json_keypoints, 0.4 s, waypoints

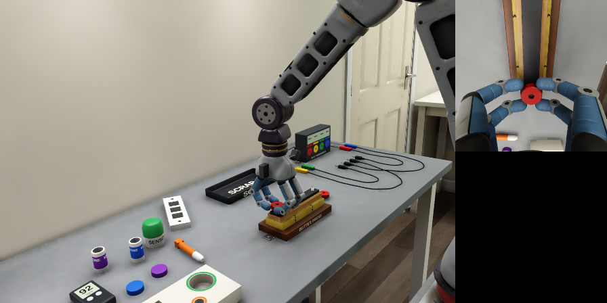R 717 106 60, 0 -1 -100, -100 -3 0, 18, tips 18 -18 129, 18 15 128, -18 14 128, -18 -15 128. Base. Camera 189 740 483, 70 -64 -30, -69 -72 -7
{"arm": {"points": [716.7, 106.4, 179.9, 735.4, 106.1, 59.9, 697.9, 105.1, 59.9], "thumb": [18.1, -18.1, 128.6], "index": [18.4, 15.4, 128.5], "middle": [-18.4, 13.7, 127.7], "ring": [-18.4, -14.8, 127.6]}, "base": [0.0, 0.0, 0.000]}

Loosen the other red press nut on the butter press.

{"arm": {"points": [717.2, 105.6, 179.9, 732.3, 95.7, 59.8, 700.7, 114.7, 60.0], "thumb": [18.1, -17.5, 128.1], "index": [18.4, 16.0, 128.3], "middle": [-18.4, 15.9, 127.9], "ring": [-18.4, -15.2, 128.7]}, "base": [0.0, -0.1, 0.000]}
